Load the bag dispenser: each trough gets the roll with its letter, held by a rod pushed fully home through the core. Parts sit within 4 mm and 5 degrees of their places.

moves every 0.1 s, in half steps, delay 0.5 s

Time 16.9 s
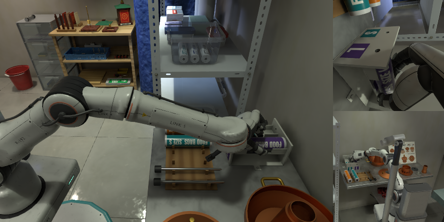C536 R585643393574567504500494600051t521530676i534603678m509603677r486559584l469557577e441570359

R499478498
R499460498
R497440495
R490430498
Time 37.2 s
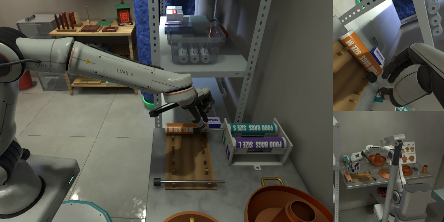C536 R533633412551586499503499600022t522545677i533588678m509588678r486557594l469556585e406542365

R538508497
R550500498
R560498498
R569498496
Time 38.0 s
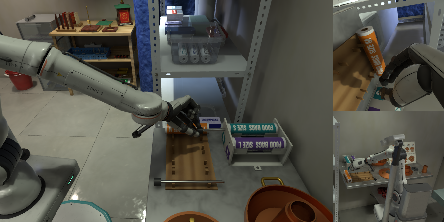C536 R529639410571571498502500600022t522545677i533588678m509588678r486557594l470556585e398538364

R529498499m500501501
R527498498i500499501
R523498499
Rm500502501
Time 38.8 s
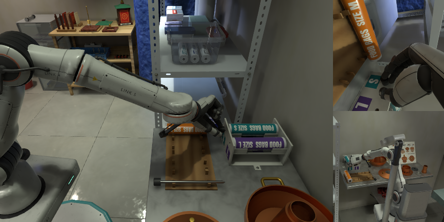C536 R550638409570571498502500600021t522545677i533588678m509587677r486557594l470556585e414546365

R497484497i499502501m501505502
R482474498i499502500
R460468496500500500500m500500499
R441476481501500506500i500500499m500498499
R437490454500500516500i500499500
R439504431500500525500
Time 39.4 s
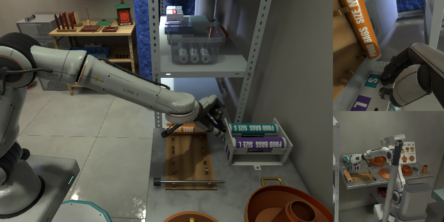C536 R550638409570571499501500600021t522545677i534588678m509587678r486557594l470556585e415546365

R440512419501500531500m500499500
R441514415500500533500
R441516413500502535500
R441516415500502535500
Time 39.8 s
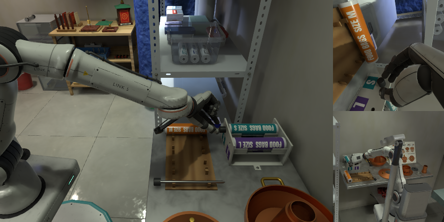C536 R543633408569572499502500600023t522545677i533589678m509590678r486557594l470556585e408542364

R441516415500500535500
R444516418500500533500
R449516423499500531500
R456514438500500525500
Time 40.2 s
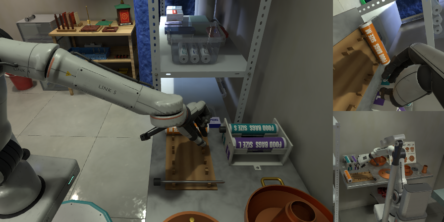C536 R529636392554584499501500600022t522545677i533588678m509589678r486557594l470556585e403540359

R466510453500502518500
R479506470499502514500
R489502487
hold
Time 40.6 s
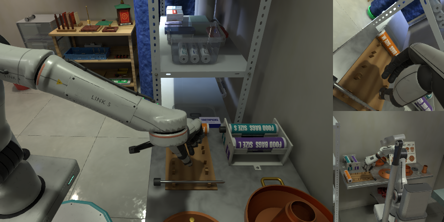C536 R516640374532595500501500600022t522545677i533588678m509588678r486557594l470556585e404541354

hold
hold
R509512498
R519526498
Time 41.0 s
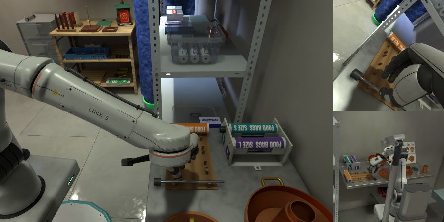C536 R508643363518598500502499600022t522545677i533588678m509588678r486557594l470556585e407542351

R519536498
R513536499
R506534499
R502528500
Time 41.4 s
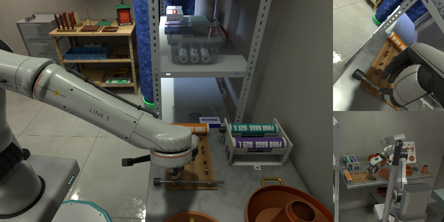C536 R508643363517599500502500600022t522545677i533588678m509588678r486557594l470556585e407542351

R498516500
R498504500
hold
Rt500503500i500497500m500496500
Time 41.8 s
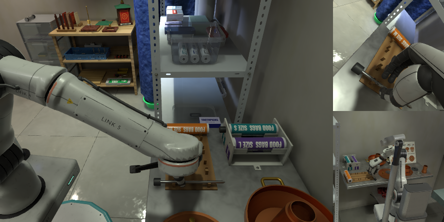C536 R512651363517599500502500600022t522545677i533588678m509588678r486557594l470556585e413545350

Rt500505500i500495500m500494500
Ri500495500m500494500
Rt500504500i500495500m500494500
Rt500504500i500495500m500494500
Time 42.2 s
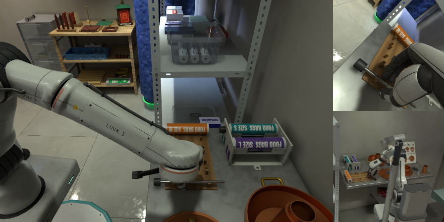C536 R512655363517599500502500600022t522545677i533588678m509588678r486557594l470556585e414546350

Rt500504500i500494500m500494500
Rt499500500i500494500m500499499
Rt500502499i500499499m499497498
Rt500507498i499498499m499495498r500500498l501500499
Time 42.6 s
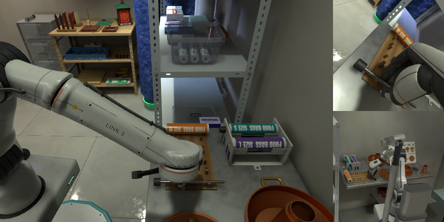C536 R512655363517599500502500600012t522550677i533583678m509582678r486557594l470556585e414546350

Rt501511497i499497498m499494498r500500496l501500496
Rt501511497i499495498m500493497r500500496
Rr500500496l501501496
Rr500500496l501501496
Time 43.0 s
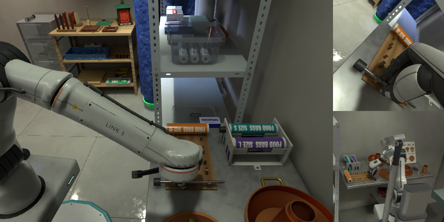C536 R512655363517599500502500600007t522550677i534579679m509580679r486557594l470556585e414546350

Rr500501496
Rr500501496l500501497
R499496498r500501496l500501497
R499482498
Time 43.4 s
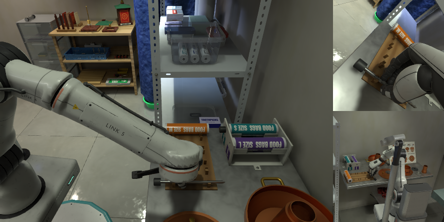C536 R512655363517599500502500600005t522552677i534579678m509579679r486557590l470556581e414546350

R498464500r500501496l500501497
R498448500
R499442506
R502450535r499502499l500501499
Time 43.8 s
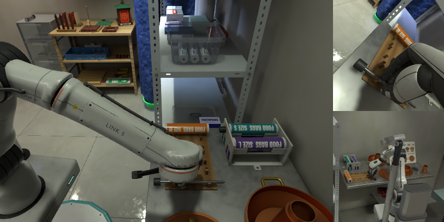C536 R512655363517599500502500600005t522552677i534579678m509579679r486557585l470557577e414546350

R504468569
R506486592
R507496598r500502499
R505502590
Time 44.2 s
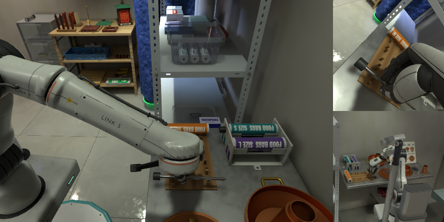C536 R512648363517598500502500600005t522552677i534579678m509578678r486558581l469559574e412545350

R503500573
R503500554
R501498539
R500498518
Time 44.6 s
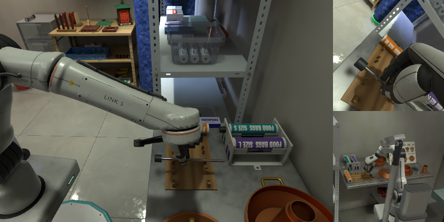C536 R514641379517599499502500600005t522552677i534579678m509578678r486560580l469560573e410543355

hold
hold
hold
R511500499500496498500
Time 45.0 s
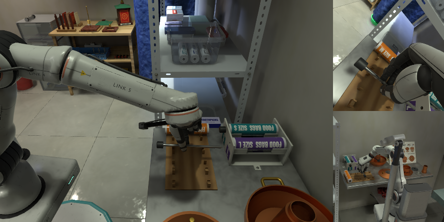C536 R515642394517599499502501600005t522552677i534579678m509578678r486561580l469560572e410544360

R525500498500492498500
R533500498500494498500
R536500497
R532498497
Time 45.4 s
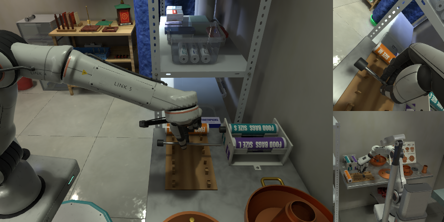C536 R515642395517599499502500600005t522552677i534579678m509578678r486561580l469560572e411544360

R527498498
R517498498
hold
Rm499495498
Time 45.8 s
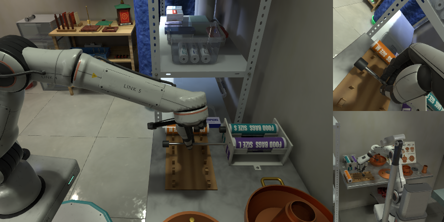C536 R521642395518598500498500600005t522552677i534579678m509578678r486561580l469560572e415546360

R496496499
hold
hold
R515498499
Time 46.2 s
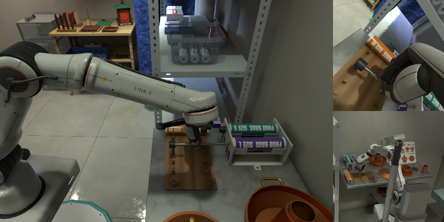C536 R526642395518598500498500600005t522552677i534579678m509578678r486561580l469560572e421550360

R533498498500500502500
R554498499
R566498498
R571498497500502500500
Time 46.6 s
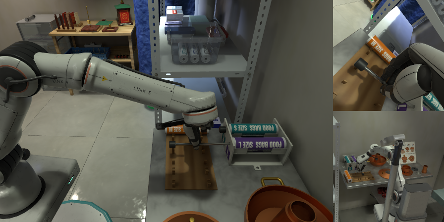C536 R526642395519598500498500600005t522552677i534579678m509578678r486561580l469560572e420550360

R571498497
R556498497
R540498497t500508498i499496499m500496499
R519498498t500503499i500499499m500499499
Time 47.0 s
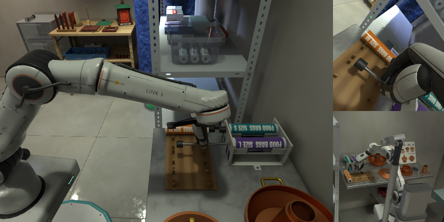C536 R535642395517598500498500600005t522552677i534579678m509578678r486561580l469560572e427555360

Rt500499500i500501500m500501500
Rt500499500i500501500m500501500
Rt500498500i500502500m500502500
Rt500498500i500502500m500503500
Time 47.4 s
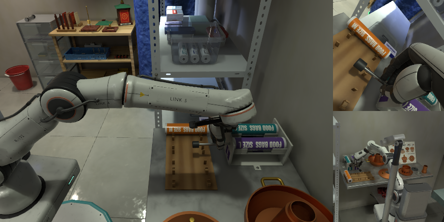C536 R549642395517599500499500600005t522552677i534579678m509578678r486561580l469560572e440568360

Rt500495500i500506500m500507500r500499502l500499502
Rt500495500i500506500m500508500r500500505l500500504
Ri500505500m500505500r500498505l500498505
Rr500497509l501497508
